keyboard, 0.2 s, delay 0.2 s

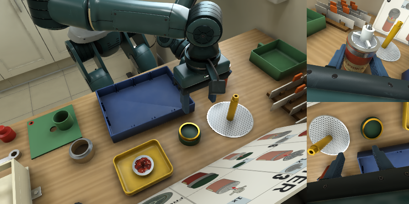R 72 417 358, 1 100 0, -92 1 -40, 64. L 158 458 484, 71 30 -63, -66 1 -75, 50. Camera 496, -7 75 66, 100 10 0

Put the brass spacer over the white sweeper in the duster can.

R> a8 f6 s13 q4 L> x12
